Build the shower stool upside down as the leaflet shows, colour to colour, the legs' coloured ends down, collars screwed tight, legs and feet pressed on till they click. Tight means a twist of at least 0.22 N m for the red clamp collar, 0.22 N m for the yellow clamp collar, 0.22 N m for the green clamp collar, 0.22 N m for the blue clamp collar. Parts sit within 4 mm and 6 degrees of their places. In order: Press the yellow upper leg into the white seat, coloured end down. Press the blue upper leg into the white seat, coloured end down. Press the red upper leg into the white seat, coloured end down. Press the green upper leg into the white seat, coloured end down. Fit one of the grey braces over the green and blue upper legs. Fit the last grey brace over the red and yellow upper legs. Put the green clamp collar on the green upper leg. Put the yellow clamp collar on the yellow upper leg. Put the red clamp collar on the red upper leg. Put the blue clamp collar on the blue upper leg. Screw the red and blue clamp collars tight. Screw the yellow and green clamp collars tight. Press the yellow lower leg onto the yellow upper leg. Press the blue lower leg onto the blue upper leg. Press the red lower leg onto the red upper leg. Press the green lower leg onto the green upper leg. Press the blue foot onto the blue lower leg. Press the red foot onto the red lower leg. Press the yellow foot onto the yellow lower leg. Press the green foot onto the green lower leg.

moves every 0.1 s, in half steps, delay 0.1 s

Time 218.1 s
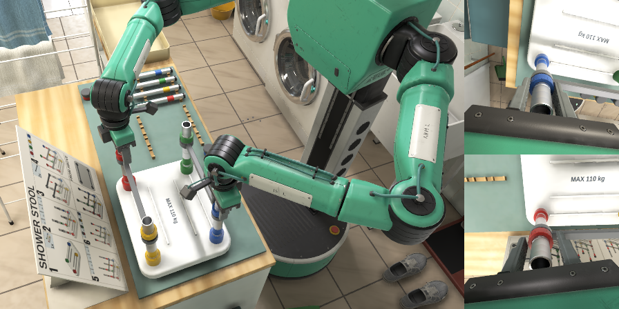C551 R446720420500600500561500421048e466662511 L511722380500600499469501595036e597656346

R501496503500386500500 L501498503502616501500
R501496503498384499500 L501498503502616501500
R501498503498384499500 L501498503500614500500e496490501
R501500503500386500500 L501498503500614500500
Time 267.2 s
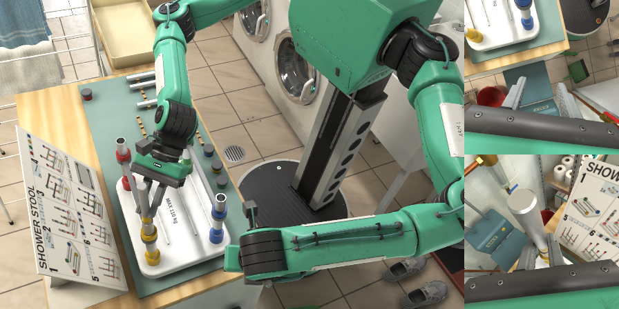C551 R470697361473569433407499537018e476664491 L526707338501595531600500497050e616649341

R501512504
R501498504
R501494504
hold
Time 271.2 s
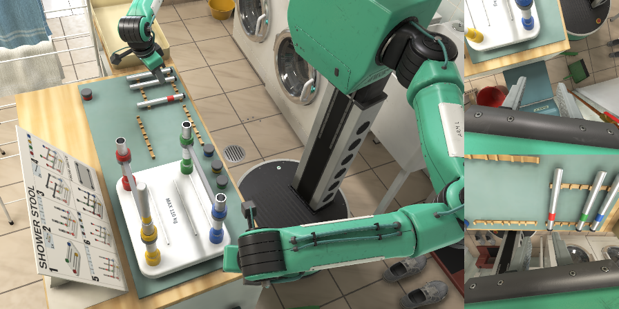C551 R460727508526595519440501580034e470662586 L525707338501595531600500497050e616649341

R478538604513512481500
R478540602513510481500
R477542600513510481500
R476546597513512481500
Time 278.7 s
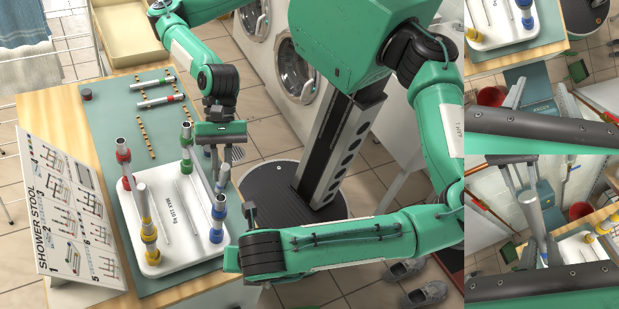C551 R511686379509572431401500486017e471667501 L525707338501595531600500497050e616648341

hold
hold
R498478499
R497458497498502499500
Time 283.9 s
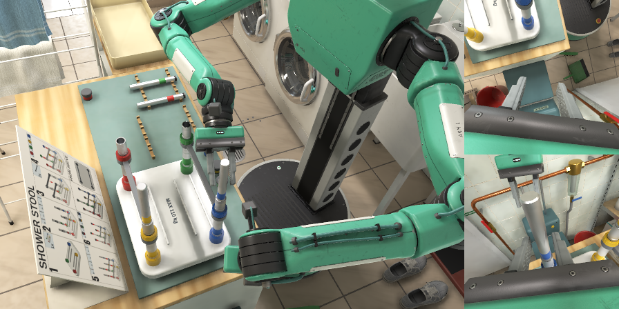C551 R512692379512546412401499486035e471682513 L525707338501595531600500497050e616648341

R496504537525518502500
R497504558531522502500
R496510575534522501500
R492512594534522499500
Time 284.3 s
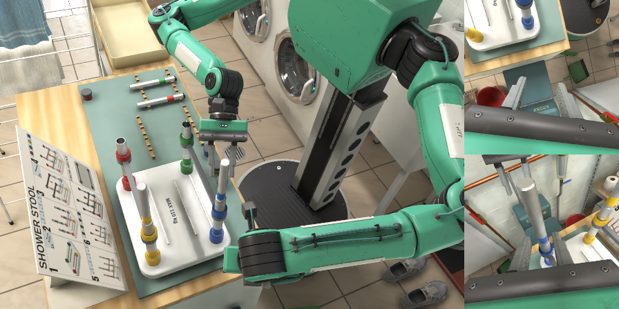C551 R511693388500561421400499499035e470678513 L525708338501595531600500497050e616648341

R489518608532522498500
R489522616533524496500
R486526618534524494500
R482530616534522494500e485492550
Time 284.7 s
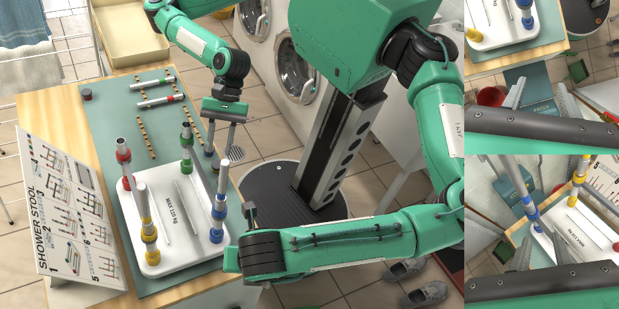C551 R509697409490578438401499515035e466673520 L525707338501595531600500497050e616648341

R478534615534522492500e489498553
R477538613533522490500
R475538612533522490500
R473540613532522487500
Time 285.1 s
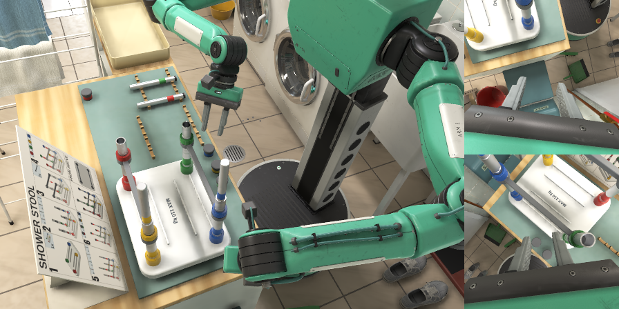C551 R504704432486590459405499530035e463672531 L525707338501595531600500497050e616649341

R472540611532522487500
R472540611530524485500
R468540608530524485500
R467540605531522483500
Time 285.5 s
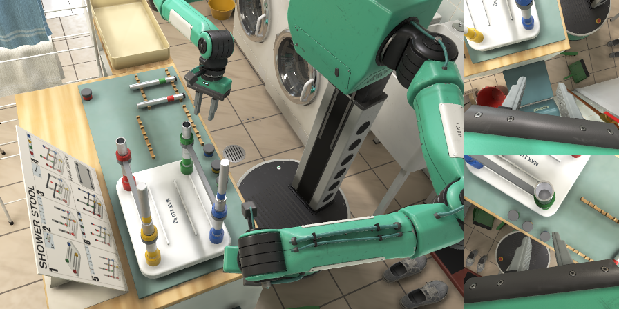C551 R498712454490598482411499546035e462672545 L525707338501595531600500497050e616649341

R466542602529522482500
R466542602527522482500
R465542600525522481500
R463542597526522479500
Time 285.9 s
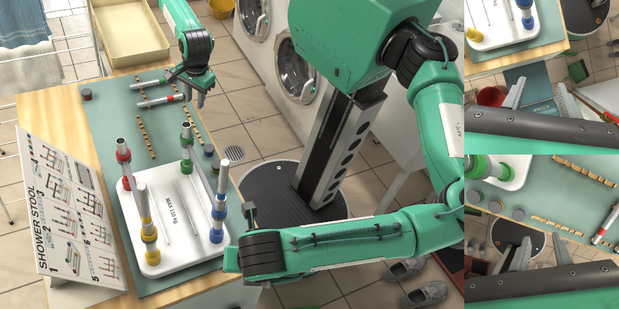C551 R490721475502600502419500559035e464672561 L525707338501595531600500497050e616649341

R460542594526522479500
R459542592524522478500
R460542590522522478500
R456544587523522476500
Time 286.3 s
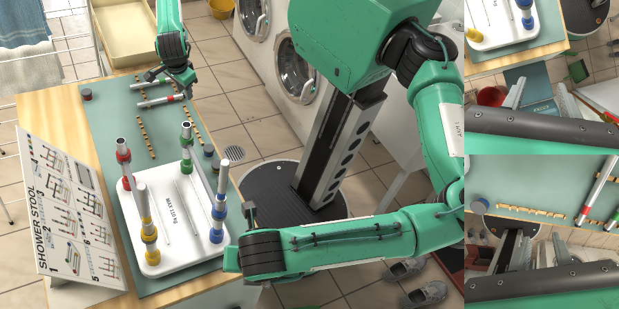C551 R482730494519597518430500571035e468671576 L525707338501595531600500497050e616649341

R453546583521522475500
R451548577519522475500
R450550568519522475500
R457546553519522475500
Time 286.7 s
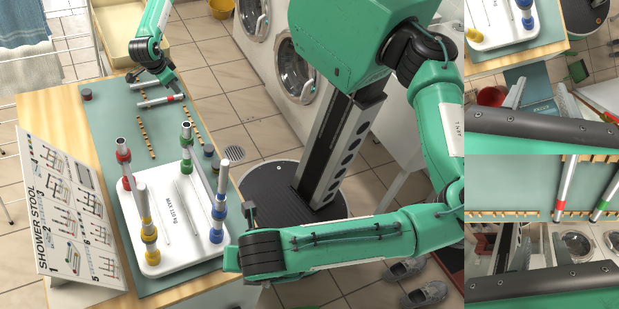C551 R472740510540588527442501582035e471671584 L525707338501595531600500497050e616649341

R465540541518522472500
R477530526516522472500
R486522516513520475500
R493510508508512484500
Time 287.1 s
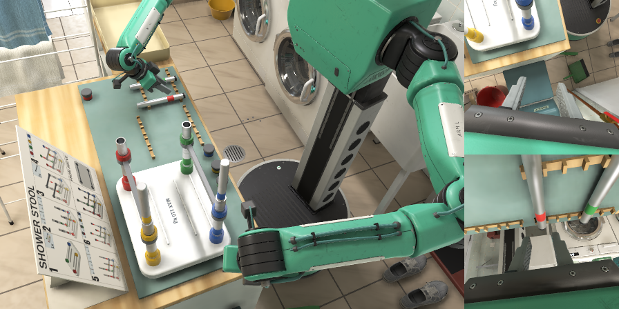C551 R465748518561574529456501590035e471676581 L525707338501595531600500497050e616649341

hold
hold
hold
hold
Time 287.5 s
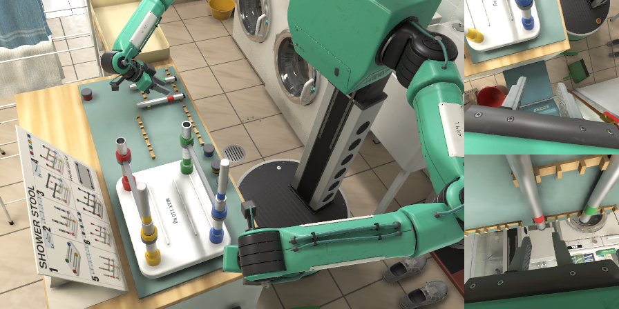C551 R464748518566570528460501591035e471677579 L525707338501595531600500497050e616649341

hold
R503498499
hold
R503500499
hold
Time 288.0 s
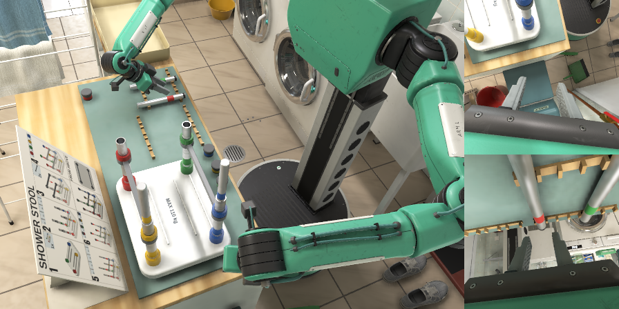C551 R464748518566570528460501591035e471677579 L525707338501595531600500497050e616649341

hold
hold
R500534500
R498568499499502502500
R500572500
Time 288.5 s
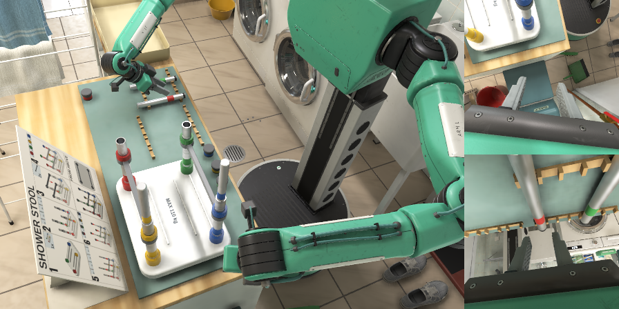C551 R464751518566570528460501591035e471678578 L525707338501595531600500497050e616649341

R500548500
R504524501
hold
hold
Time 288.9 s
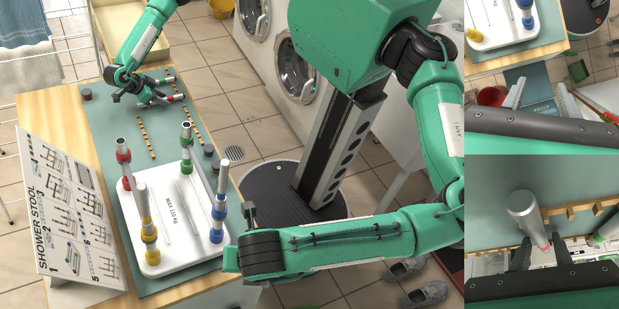C551 R464762517566570528460501592035e472684575 L525707338501595531600500497050e616649341

hold
R500498500500500500466
hold
hold
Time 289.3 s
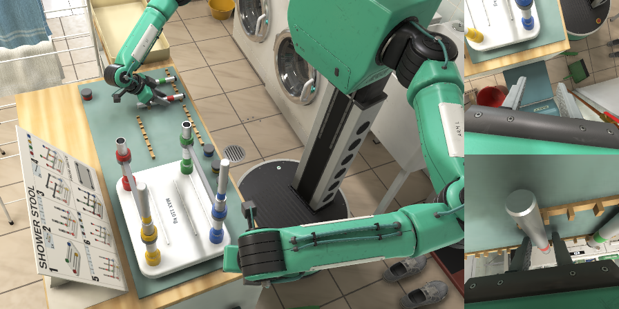C551 R464762517566570528460501592024e472684575 L525707338501595531600500497050e616649341

hold
R502496501
R501486496
R499470489499498502500
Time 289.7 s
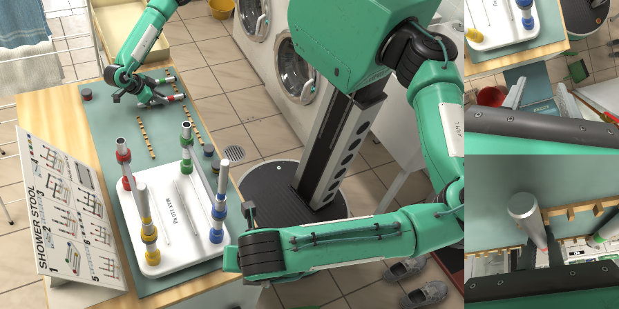C551 R464762517566570528460501592018e472683575 L525707338501595531600500497050e616649341

R497456478494494513500
R493444470488488523500
R489430458486484529500
R487420445486484529500
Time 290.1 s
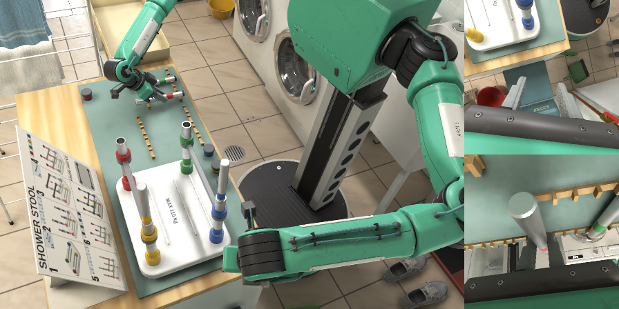C551 R463754513558577528456501590018e471679577 L525707338501595531600500497050e616649341

R485418436484484528500
R485420432482484528500
R484420427482482528500
R487422426482484528500e480470466
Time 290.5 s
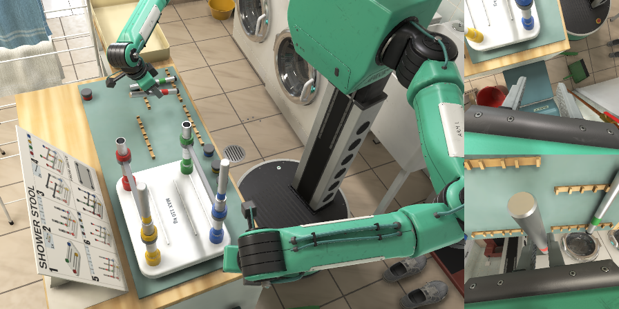C551 R460738501537590524446501584018e468673576 L525707338501595531600500497050e616649341

R486422422480484527500
R484424421478484527500
R484424421477482526500
R485426419477482524500
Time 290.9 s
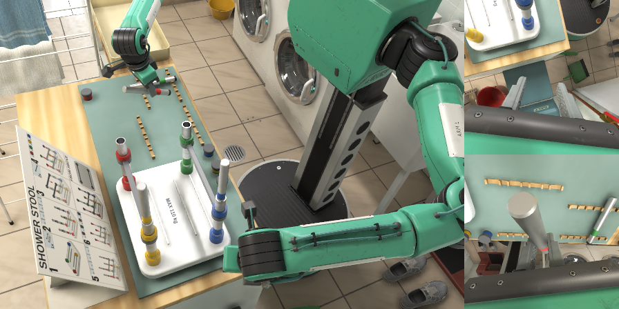C551 R456722485516598514436500577018e465667569 L525707338501595531600500497050e616649341

R485426417477484524500
R485426417477484524500
R486426415475484523500
R486426415473484523500
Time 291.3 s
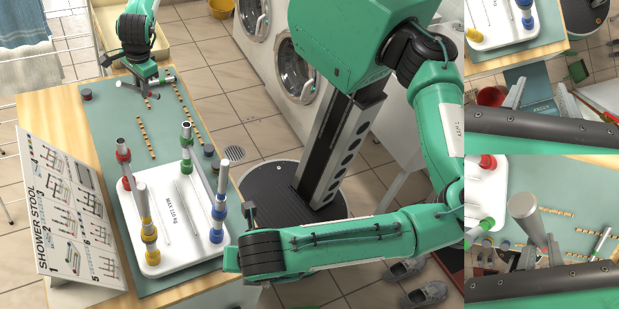C551 R453707467498600499427500568018e462662561 L525707338501595531600500497050e616649341

R487428413473484523500
R485430411474484521500
R486432409472484520500
R487438407470484520500
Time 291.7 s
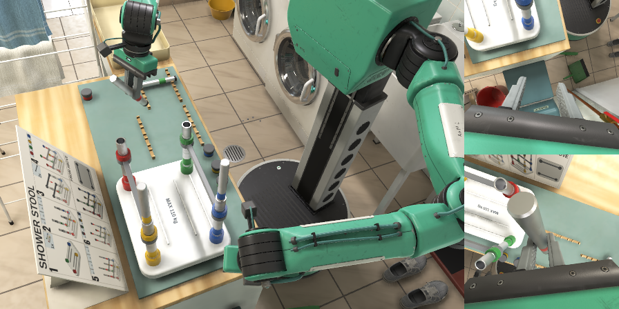C551 R450693449484597480419499559018e460658552 L525707338501595531600500497050e616649341

R488454410470482520500
R487474418471482518500
R490490429471484518500
R492500442469484517500
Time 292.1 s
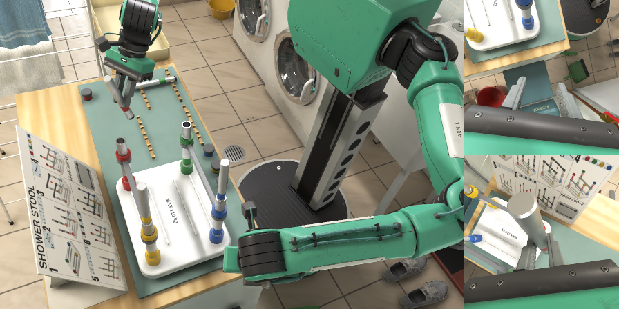C551 R447683429476588458413499549018e459658544 L525707338501595531600500497050e616649341

R494510460468484515500
R497516476470484513500
R499512491480490508500
hold
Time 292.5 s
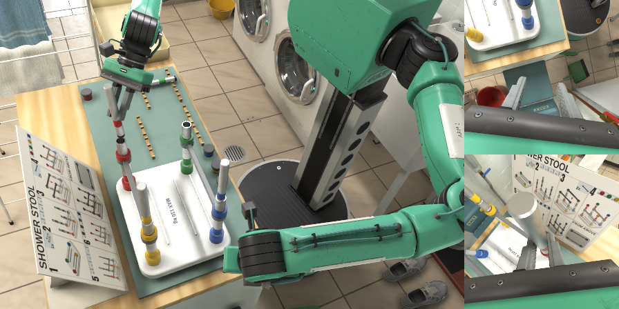C551 R446685419473574438408499539018e461664545 L525707338501595531600500497050e616649341

hold
hold
hold
hold
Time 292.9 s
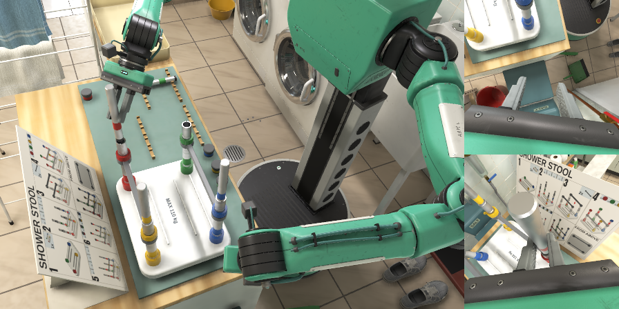C551 R446686419473571435407499537018e461666546 L525707338501595531600500497050e616649341

hold
R502498507
hold
hold
hold
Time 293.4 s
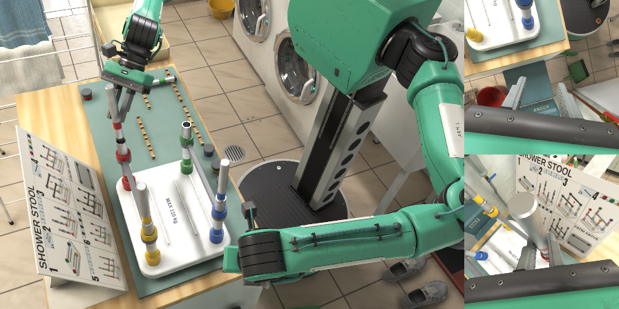C551 R446686419473571435407499537018e461666547 L525707338501595531600500497050e616649341

R503502499
R503508499
R503514499
R501514503
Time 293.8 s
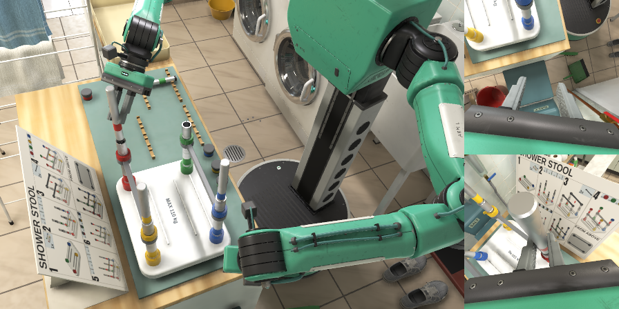C551 R446687419473571435407499537018e461666546 L525707338501595531600500497050e616649341

hold
hold
R501498503
hold
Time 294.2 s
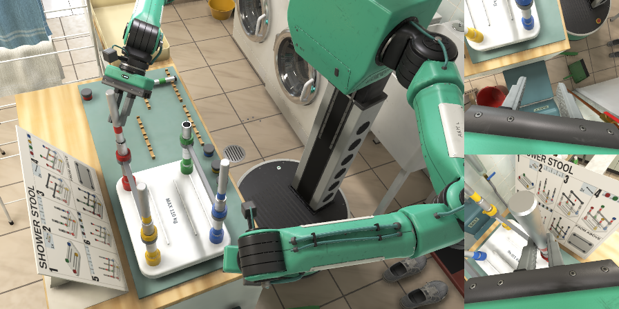C551 R446689419473571435407499537017e461667547 L525707338501595531600500497050e616649341

R501500503
R501514503
R501532503
R501538503
R501534503
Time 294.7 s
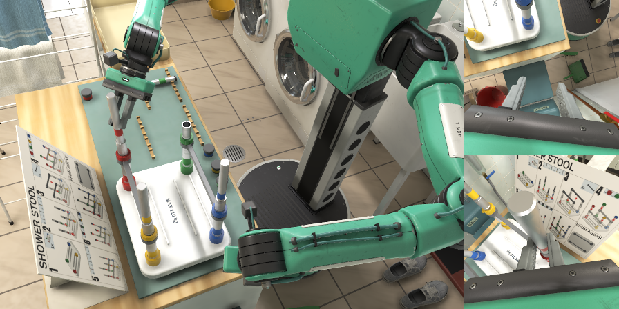C551 R446692419473571435407499537018e462669547 L525707338501595531600500497050e616649341

R501532503
R501530503
R501528503
R499534502
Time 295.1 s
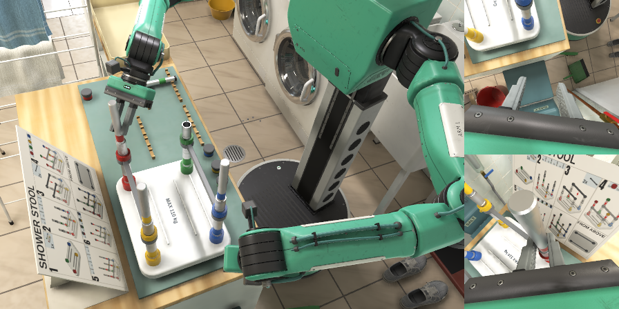C551 R446697419473570434407499537019e462671548 L525707338501595531600500497050e616649341

R500534500
R500530500
R500516500
R500500500
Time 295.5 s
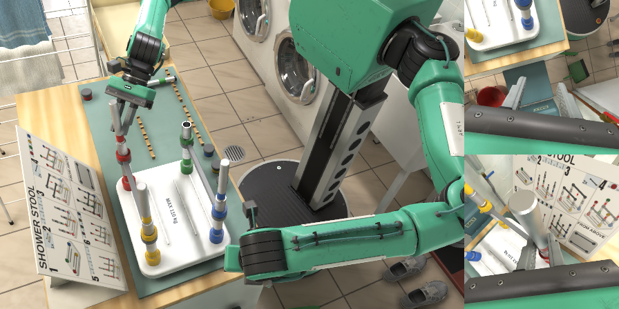C551 R446697419473569433407499537019e463672548 L526707338501595531600500497050e616649341

R500496500
hold
R502496501
hold
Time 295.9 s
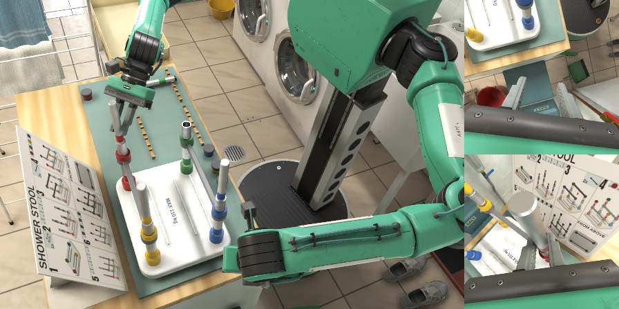C551 R446697419474571434407500537019e462671548 L525708338501595531600500497050e616649341

R501498503500500500500
hold
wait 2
R502498501500500500516
hold
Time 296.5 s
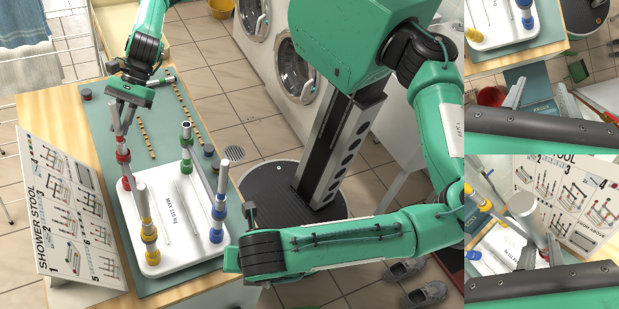C551 R446697419473570434407500537019e462671548 L525707338501595531600500497050e616649341

hold
hold
R503498505
R507500517510506495500
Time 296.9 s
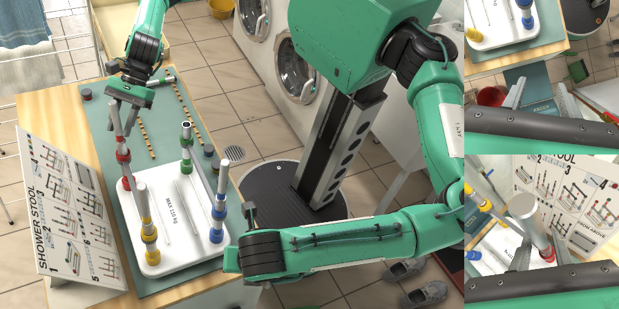C551 R446697419473571434407500537035e462671548 L525707338501595531600500497050e616649341

R515502532524512491500
R523506550530516487500
R530512569530516485500
R535520592530516485500
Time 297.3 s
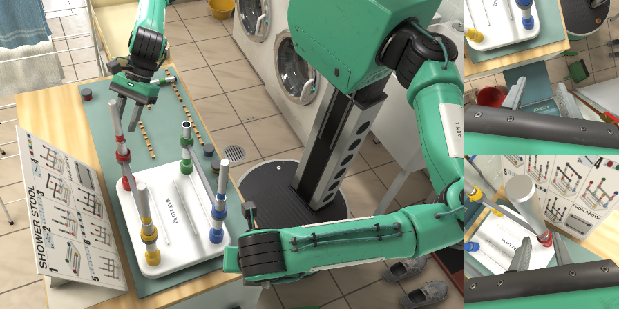C551 R449699426474582449411499545035e461668547 L525708338501595531600500497050e616649341

R538526608529516482500
R537532616530518480500
R532536618530518480500
R528540619528516480500
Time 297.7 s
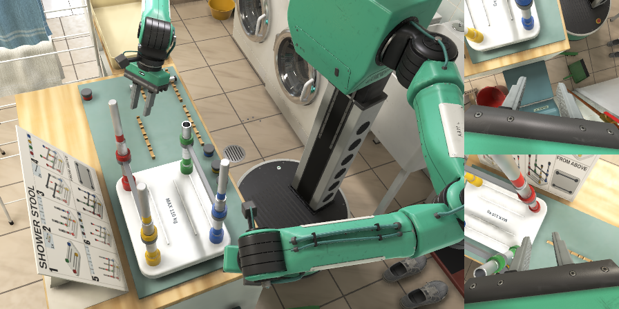C551 R456704448479593470417499555035e462665555 L525707338501595531600500497050e616649341

R522542619526516479500
R517544620527516477500
R515544619527516477500
R513546618527518477500
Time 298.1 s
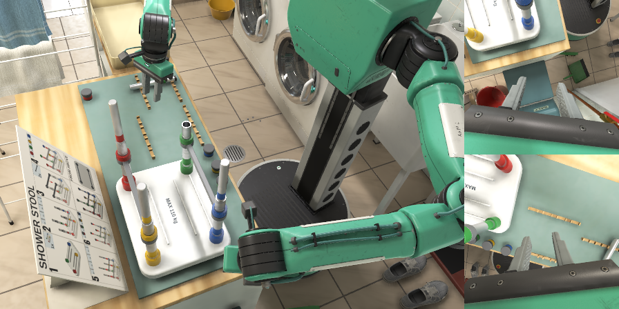C551 R460713472491599490423500564035e464665569 L525707338501595531600500497050e616649341

R510546615525518477500
R506546614523516476500
R504546613523516474500
R501548612523516474500
